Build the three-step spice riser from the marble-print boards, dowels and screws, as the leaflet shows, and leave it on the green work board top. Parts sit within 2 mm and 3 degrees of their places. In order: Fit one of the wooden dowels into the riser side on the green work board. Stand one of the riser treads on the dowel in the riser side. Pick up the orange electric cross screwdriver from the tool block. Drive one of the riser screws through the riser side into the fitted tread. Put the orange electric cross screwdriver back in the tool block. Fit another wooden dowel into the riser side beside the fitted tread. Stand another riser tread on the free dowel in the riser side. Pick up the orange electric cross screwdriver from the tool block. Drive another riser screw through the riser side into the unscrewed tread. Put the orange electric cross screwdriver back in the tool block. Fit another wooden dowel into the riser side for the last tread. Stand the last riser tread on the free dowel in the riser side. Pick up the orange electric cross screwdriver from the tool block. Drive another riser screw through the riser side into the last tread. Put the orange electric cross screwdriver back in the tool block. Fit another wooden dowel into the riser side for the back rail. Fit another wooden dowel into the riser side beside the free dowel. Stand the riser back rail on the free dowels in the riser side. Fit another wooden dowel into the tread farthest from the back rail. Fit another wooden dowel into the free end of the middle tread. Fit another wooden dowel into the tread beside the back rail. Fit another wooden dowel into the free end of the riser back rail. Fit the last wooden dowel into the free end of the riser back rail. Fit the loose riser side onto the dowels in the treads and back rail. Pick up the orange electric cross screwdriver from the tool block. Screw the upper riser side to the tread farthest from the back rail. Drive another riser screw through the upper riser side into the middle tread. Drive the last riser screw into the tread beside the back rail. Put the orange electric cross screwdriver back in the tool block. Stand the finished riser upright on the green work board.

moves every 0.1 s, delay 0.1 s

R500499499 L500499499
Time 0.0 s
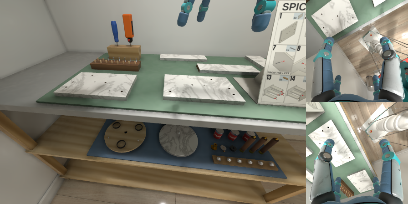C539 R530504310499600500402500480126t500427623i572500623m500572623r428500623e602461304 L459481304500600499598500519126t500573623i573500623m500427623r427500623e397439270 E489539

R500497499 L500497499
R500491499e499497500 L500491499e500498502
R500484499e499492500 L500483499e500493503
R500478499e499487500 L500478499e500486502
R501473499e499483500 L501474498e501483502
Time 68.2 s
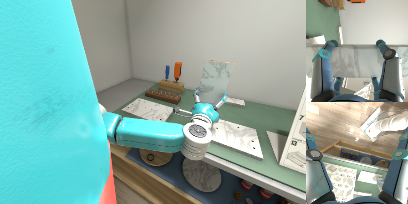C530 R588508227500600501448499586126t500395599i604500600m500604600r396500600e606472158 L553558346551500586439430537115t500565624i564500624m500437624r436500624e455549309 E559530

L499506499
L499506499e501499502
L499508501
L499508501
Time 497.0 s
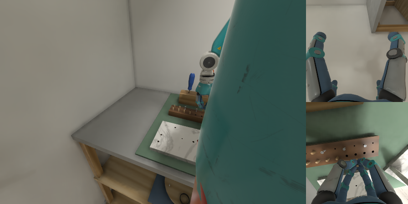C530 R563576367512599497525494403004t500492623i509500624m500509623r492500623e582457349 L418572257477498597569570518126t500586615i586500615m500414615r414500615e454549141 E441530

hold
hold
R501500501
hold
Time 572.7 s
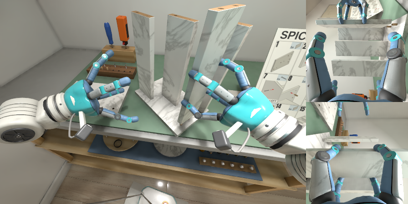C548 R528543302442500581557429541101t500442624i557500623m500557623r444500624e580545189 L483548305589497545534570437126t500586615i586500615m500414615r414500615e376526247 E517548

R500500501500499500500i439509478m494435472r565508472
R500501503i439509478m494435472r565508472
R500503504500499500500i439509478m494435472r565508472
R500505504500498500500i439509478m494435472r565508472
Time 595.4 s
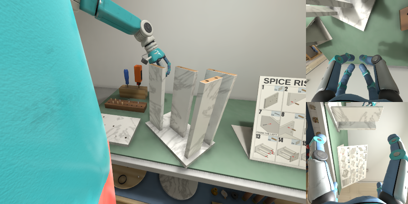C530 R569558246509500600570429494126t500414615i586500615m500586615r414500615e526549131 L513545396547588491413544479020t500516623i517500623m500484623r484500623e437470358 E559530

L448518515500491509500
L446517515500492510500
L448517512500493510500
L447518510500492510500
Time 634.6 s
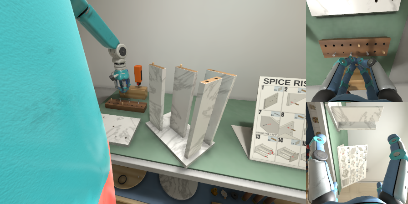C530 R569558246509500600570429494126t500414615i586500615m500586615r414500615e526549131 L461569404500600500414500450003t500506622i507500622m500490622r492500623e433467357 E559530

L551473506500504500500m499518489e522496505
L551474505500505500500e524498505
L551474501500505500500e524498504
L551474496500505500500e524494502
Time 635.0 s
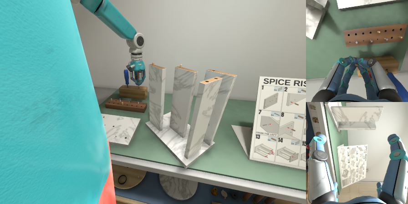C530 R569558246509500600570429494126t500414615i586500615m500586615r414500615e526549131 L483559406500600500410500456003t500506622i507500622m500490623r492500623e443465359 E559530

L551473490500505499500
L550473486500504499500
L549473482500504500500
L547473479500505500500
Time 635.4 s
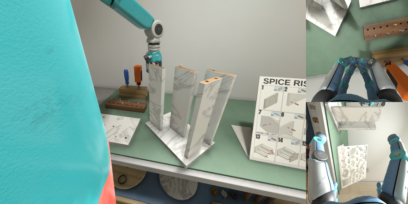C530 R569558246509500600570429494126t500414615i586500615m500586615r414500615e526549131 L505547402500600500408500462003t500506622i507500622m500490623r492500623e453462360 E559530

L544474474500505500500i484499490m499518489r519499488
L539475471500505500500i484499490m499518489r519499488e519487497
L537474467500504500500i484499490m499518489r519499488
L536473463500504500500i484499490m499518489r519499488
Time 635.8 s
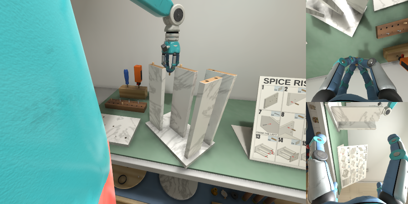C530 R569558246509500600571429494126t500414615i586500615m500586615r414500615e526549131 L523536390500600500405500469003t500506622i507500622m500490623r492500623e462458359 E559530

L533474460500505500500i484499490m498518488r519499488
L529474458500505499500i484499490m498518488r519499488
L525474455499505499500m498518489r519499488e512484494
L521473452499505500500t499489494i484499490m498518489r519499488
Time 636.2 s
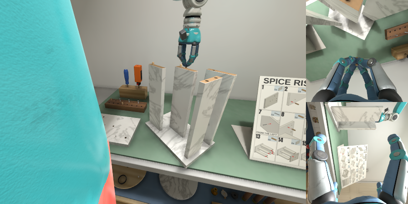C530 R569558246509500600570429494126t500414615i586500615m500586615r414500615e526549131 L537525372501600500403501476002t500506622i507500622m500491622r492500623e468453358 E559530

L518474451500504500500i484499491m498518489r519499488
L517474452500504500500i484499491m498518489r519499488
L514475454499505500500i484499490m498518489r519499488
L510478458499504500500i484499490m498518489r519499488
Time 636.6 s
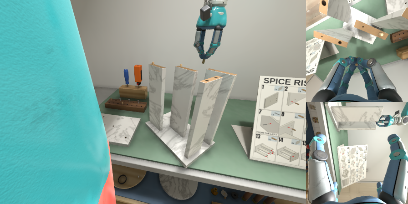C530 R569557246509500600570429494126t500414615i586500615m500586615r414500615e526549131 L545514352500600500402500483003t500506623i507500623m500491622r492500623e474446355 E559530

L506484469500503500500i484499490m498518489r519499488e508488494
L502489481i484499490m498518489r519499488
L500494491i484499490m498518489r519499488
Li484499490m498518489r519499488
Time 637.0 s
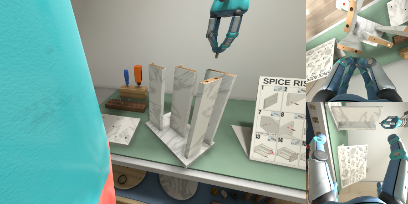C530 R569558246509500600570429494126t500414615i586500615m500586615r414500615e526549131 L547509340500600500401500486003t500506623i507500623m500491622r492500623e477441352 E559530

Li484499490m498518489r519499488
Li484499490m498518489r519499488
Li484499490m498518489r519499488
Li484499490m498518489r519499488
Li484499490m498518489r519499488
Li484499490m498518489r519499488
Lt499488492i482499488m498520487r521499486
L500501500t499487492i481499487m498521486r522499485
L500504500t499487492i481499487m498521486r522499485
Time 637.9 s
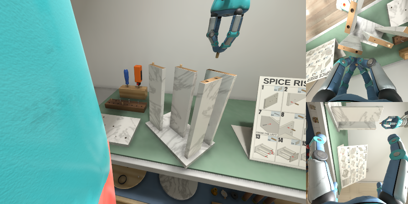C530 R569558246509500600570429494126t500414615i586500615m500586615r414500615e526549131 L547509340500600500401500486002t500506623i507500623m500491622r492500623e477441352 E559530

L499508499t499487492i481499488m498521486r522499485
L499511499500501501500t499488492i481499488m498521486r522499485
L500513499t499488492i481499488m498521486r522499485
L500513500t499488492i481499488m498521486r522499485
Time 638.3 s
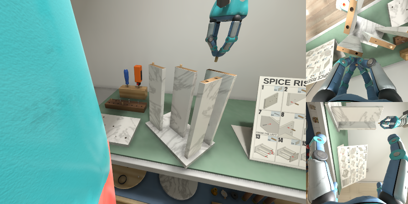C530 R569558246509500600570429494126t500414615i586500615m500586615r414500615e526549131 L547512340500600500401500487002t500506623i507500623m500491622r492500623e478443352 E559530

L500512500t499488492i481499487m497521485r522499484
L499510499t499488492i481498487m497521485r522499484
L499507499t499488493i481498488m497521486r522498485
L500505500t499488492i481498487m497521486r522498485
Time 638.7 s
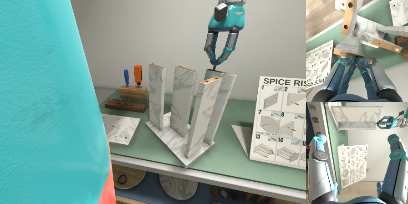C530 R569558246509500600570429494126t500414615i586500615m500586615r414500615e526549131 L547518339499600500401499487002t500506622i507500623m500491622r492500623e479445353 E559530

L500503500t499488492i481498487m497521486r522498485
L500503500t499485491i479498485m497523484r524498483
L500503500500500501500t499484489i476498482m497526481r527499479
Lt499482488i474499480m498528479r529499477
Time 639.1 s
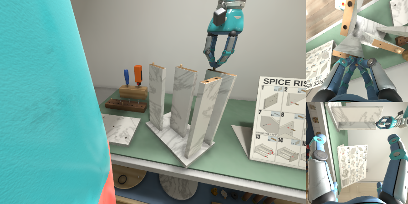C530 R569558246509500600570429494126t500414615i586500615m500586615r414500615e526549131 L548519340500600500401500487002t500506622i507500622m500491622r492500623e480446353 E559530

Lt499482488i474498480m497528478r529499477
Lt499482488i475498480m497528478r529499477
Lt499479484i470499474m498532472r533499470
L500500500t499469471i460499453m499541451r542499449
L500499500t499474477i464499464m499537463r538499461
Lt500490494i485500491m499516491r516500490
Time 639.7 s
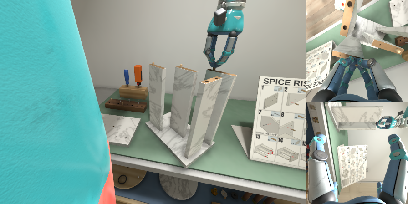C530 R569558246509500600570429494126t500414615i586500615m500586615r414500615e526549131 L547519339499600500401499487001t500505622i506500622m500491622r492500622e480446353 E559530

Lt500502500i501500500m500499500r499500500
Lt500503500i503500500m500498500r498500500
Lt500504500i504500500m500497500r497500500
L500499500t500504500i504500500m500496500r496500500
Lt500514500i514500500m500488500r487500499
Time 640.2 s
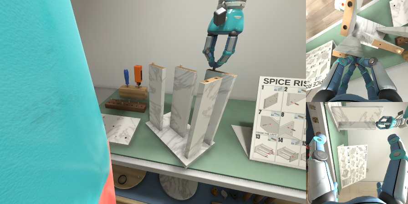C530 R569558246509500600570429494126t500414615i586500615m500586615r414500615e526549131 L547519339499600500401499487007t500508622i509500622m500488622r489500623e480446353 E559530

Lt500520501i520500501m500482501r482500500
Li517500501m500486501
hold
Lt500503500
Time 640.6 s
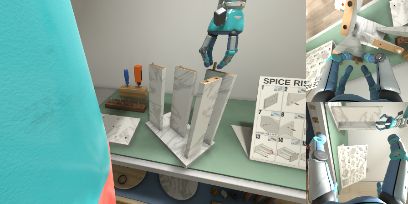C530 R569558246509500600570429494126t500414615i586500615m500586615r414500615e526549131 L547519339499600500401499487039t500526623i525500623m500474623r475500623e480446353 E559530

hold
Lm500499500
hold
L500499500500501500500t500496500i495500500m500505500r504500500
L500498500500505500500t500495500m500506500
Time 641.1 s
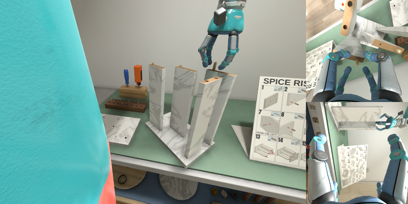C530 R569558246509500600570429494126t500414615i586500615m500586615r414500615e526549131 L547519339499600500401499487045t500529623i529500623m500471623r471500623e480446353 E559530

L500499500500509499500t500501500i501500500m500499500r499500500
L500503500500514499500r498500500
L500509500500517500500
L500519500500515500500e504507501
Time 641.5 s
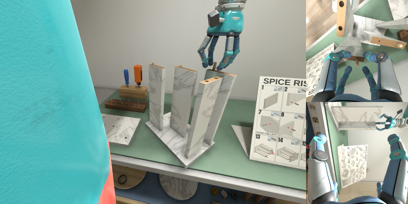C530 R569558246509500600570429494126t500414615i586500615m500586615r414500615e526549131 L548520340500600500400500503044t500529623i528500623m500472623r471500623e480447353 E559530

L500527501500511499500
L500530500
L499530500500502500500
L500524500
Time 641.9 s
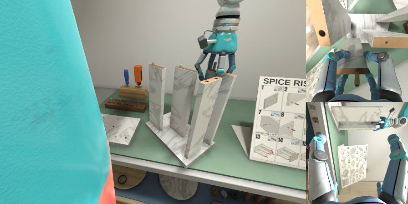C530 R569558246509500600570429494126t500414615i586500615m500586615r414500615e526549131 L548532340500600500401500517046t500529623i529500623m500471623r471500623e482452354 E559530

L500518500
L500513499
L498512499
L498515500
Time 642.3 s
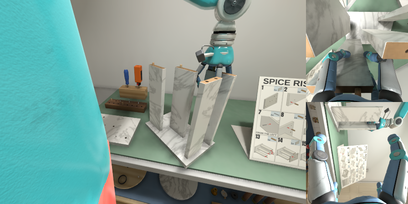C530 R569558246509500600570429494126t500414615i586500615m500586615r414500615e526549132 L549539340501600500402501517046t500529623i529500623m500471624r471500623e484456355 E559530

L498518500
L498519500
L497521500
L497521500
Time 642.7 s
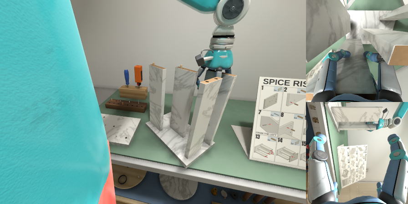C530 R569558246509500600570429494126t500414615i586500615m500586615r414500615e527549132 L549541340502600500402502517046t500529623i529500623m500471624r471500623e484457355 E559530

L497520500
hold
hold
hold
L497520501e507505498
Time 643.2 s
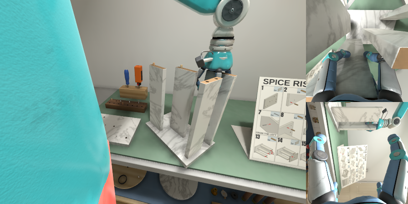C530 R569558246509500600570429494126t500414615i586500615m500586615r414500615e527549132 L549541340502600500402502517046t500529623i529500623m500471624r471500623e485458355 E559530

L497521501e507505498
L496521500e507509499
hold
hold
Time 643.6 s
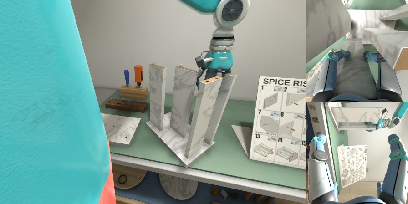C530 R569557246509500600570429494126t500414615i586500615m500586615r414500615e527549132 L550542340502600500402502517046t500529623i529500623m500471624r471500623e485457355 E559530

hold
L496511501
L496502501
L497496501
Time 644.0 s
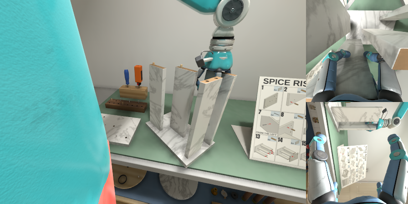C530 R569558246509500600570429494126t500414615i586500615m500586615r414500615e526549132 L549541340501600500402501517046t500529623i529500623m500471624r471500623e485457355 E559530

L497488500500499501500
L497474500
L498462500500499501500
L497456502
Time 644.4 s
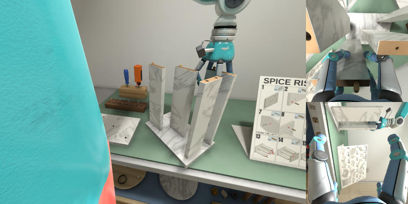C530 R569557246509500600570429494126t500414615i586500615m500586615r414500615e526549131 L548534340499600500401499516046t500529623i529500623m500471623r471500623e483454354 E559530

L497452506500499501500t500496500i495500500m500505500r504500500e490478497
L496453512500498501500t500488500i487500500m500513500r512500500
L495457520500496501500
L492467531500494501500t500495498i492500497m500509497r508500498
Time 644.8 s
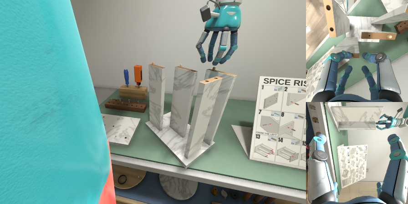C530 R569558246509500600570429494126t500414615i586500615m500586615r414500615e526549131 L546515344498600500401498514033t500523623i523500624m500477624r476500623e478446353 E559530

L489476541500493500500t500482491i473500485m500527485r526500486
L485489545500492500500t500496498i493500497m500507497r506500497
L482499547500492500500t500485493i479500488m500520488r520500488e486504504
L479508547501492500500t500507505i510500506m500490506r491500506e488505504
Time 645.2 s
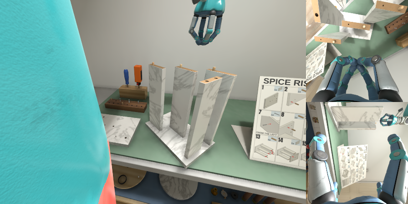C530 R569558246509500600570429494126t500414615i586500615m500586615r414500615e526549131 L542507362498600499400498503005t500511619i508500618m500492618r492500618e472444354 E559530

L478514546501492500500t500498500i495500498m500506498r505500499
L477522539500493500500t500507505i510500506m500491505r490500506
L477530532500493500500i507500503
L476537527501494500500
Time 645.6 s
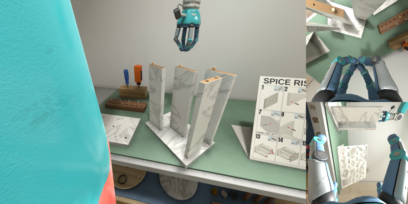C530 R569558246509500600570429494126t500414615i586500615m500586615r414500615e526549131 L532515380498600499400498492010t500513622i510500621m500490621r489500621e467448357 E559530

L474543526501494500500
L473545525500494500500t500501500i502500501e493516504
L473544524500494500500
L473542521500495500500
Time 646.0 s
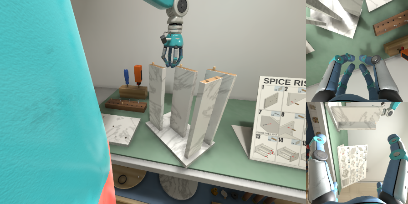C530 R569558246509500600570429494126t500414615i586500615m500586615r414500615e526549131 L521533391498600499402497482019t500516623i516500623m500484623r483500623e463455359 E559530

L472541517501495500500
L469541514501494500500
L466543513500494500500
L467542511500495500500
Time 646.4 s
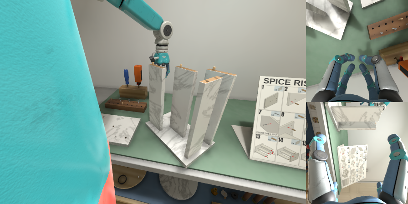C530 R569558246509500600570429494126t500414615i586500615m500586615r414500615e526549131 L509552399497600499403497474019t500516623i517500623m500484623r483500623e460464360 E559530

L468540510500495500500
L465535509500494500500e491516501
L460531506500493500500e487512499
L455520502501493500500e478505499
